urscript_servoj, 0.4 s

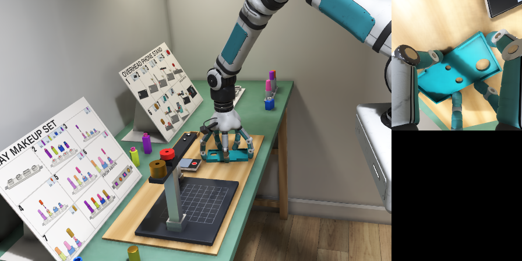R joints 40 52 91 0 37 47, 503 -371 23, 0 0 -100, 5 -100 0, 66, tips 0 -46 146, 72 -23 146, 22 31 146, -22 31 146, -72 -23 147. Torso joints 684. Base. Camera 343 847 670, 19 -89 -42, -98 -16 -10
servoj([0.6984, 0.9138, 1.5842, 0.0001, 0.6440, 0.8181])
rq_move(149)
set_thumb([0.000, -0.046, 0.146])
set_index([0.072, -0.023, 0.146])
set_middle([0.022, 0.031, 0.146])
set_ring([-0.022, 0.031, 0.146])
set_little([-0.072, -0.023, 0.147])
set_torso([0.684])
set_base([0.000, 0.000, 0.0000])

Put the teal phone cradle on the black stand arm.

servoj([0.6980, 0.8932, 1.5925, 0.0005, 0.6569, 0.8183])
rq_move(179)
set_thumb([0.000, -0.038, 0.145])
set_index([0.056, -0.018, 0.147])
set_middle([0.017, 0.021, 0.143])
set_ring([-0.016, 0.020, 0.143])
set_little([-0.056, -0.018, 0.148])
set_base([0.000, 0.000, -0.0001])
